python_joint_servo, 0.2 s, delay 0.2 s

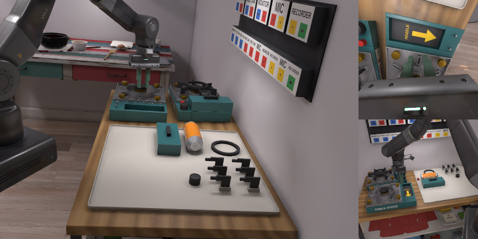R joints 11 44 77 0 59 122, 584 -168 131, 0 0 -100, -73 69 0, 20. Torso joints 439. Base. Camera -517 -817 532, 85 37 -39, 43 -90 10
arm.servo_j([0.192, 0.765, 1.347, 0.005, 1.029, 2.136])
arm.gripper.move(0.020)
torso.move(0.439)
base.move(0.000, 0.000, 0.000)

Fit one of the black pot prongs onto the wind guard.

arm.servo_j([0.405, 0.747, 1.385, -0.005, 1.011, 1.604])
